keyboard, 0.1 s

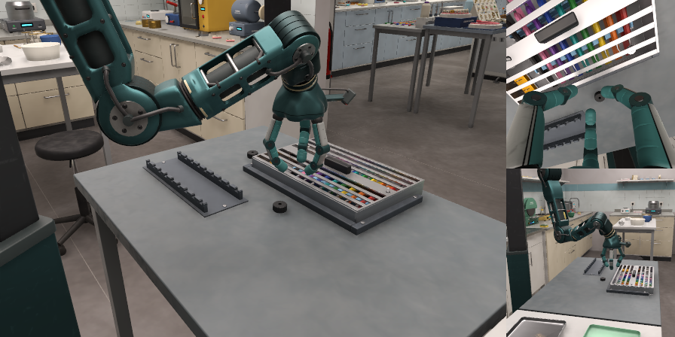R 79 318 720, -1 100 0, -31 0 -95, 42, tips 0 -32 152, 24 14 153, -25 14 153. Base. Camera 402, -1 42 91, 100 2 0

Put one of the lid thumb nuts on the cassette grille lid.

> a5 f1 s5 q2 x9 thumb 0 -2 0
